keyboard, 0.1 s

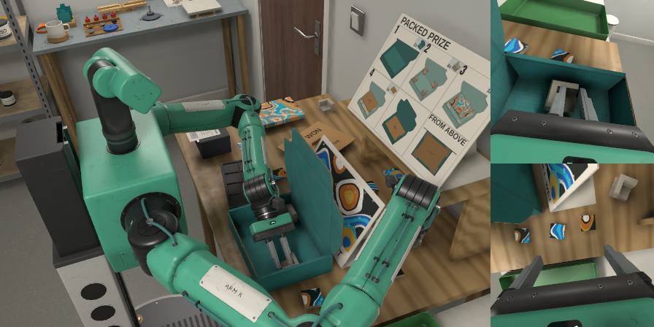R 275 845 730, -6 98 21, 95 -1 32, 110. L 29 979 818, 26 60 -75, -94 0 -33, 23. Base. Camera 1020, -5 62 79, 100 7 0

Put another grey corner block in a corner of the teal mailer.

L> d2 f1 w1 x1
